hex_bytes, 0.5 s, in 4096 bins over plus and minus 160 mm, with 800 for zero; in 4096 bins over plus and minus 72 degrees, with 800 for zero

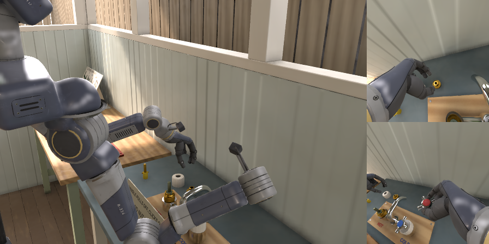R 159 520 824, -42 70 57, 80 0 59, 12, tips 15 27 124, 15 64 125, 6 45 62, -10 43 55, -22 42 51. L 13 586 1123, 17 97 -15, -66 0 -75, 31, tips 15 -25 124, 24 -71 125, 6 -71 125, -10 -40 65, -21 -39 59. Base. Camera 740, 0 35 94, 100 0 0

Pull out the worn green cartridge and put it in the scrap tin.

800800800800800800FF5800800800800800800800800800800800800800800800848B5C6C57D2A1186AC8D8007C67FB8028147FC7FB8137FB8008008007FB7F97FD800800800
